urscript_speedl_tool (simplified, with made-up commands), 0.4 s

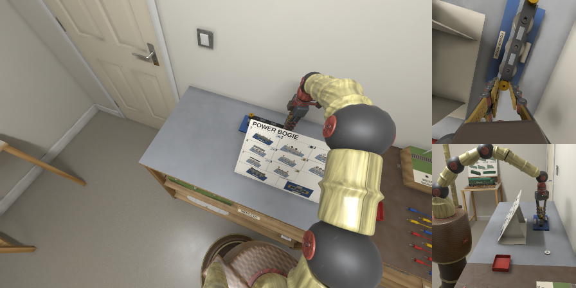R 372 770 547, 0 100 0, 7 0 100, 24. Base. Camera 885, 0 87 49, 100 0 0

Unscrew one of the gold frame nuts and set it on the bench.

speedl(in_tool([0.003, 0.003, 0.000, -0.01, 0.02, -2.04]), a=5)
rq_move(190)
set_base([0.000, 0.000, 0.000])
